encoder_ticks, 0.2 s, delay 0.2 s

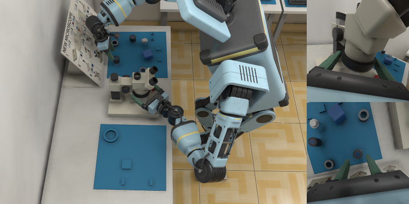R joints 111 19 -105 54 -74 88 -147, 581 -189 84, -31 0 -95, 1 100 0, 49. L joints 43 46 -67 123 -59 -26 -88, 425 56 109, 74 -67 -5, -68 -74 -2, 99. Torso joints 411. Base. Camera 370 1084 1585, 0 -55 -84, -100 -1 1
3308,2264,857,2659,1205,3055,380,49,2534,2573,1290,3453,1380,1752,1041,99,411,0,0,2048

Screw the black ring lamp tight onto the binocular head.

3307,2263,857,2656,1205,3055,378,49,2457,2545,1526,3363,1316,2212,1121,99,411,0,0,2048
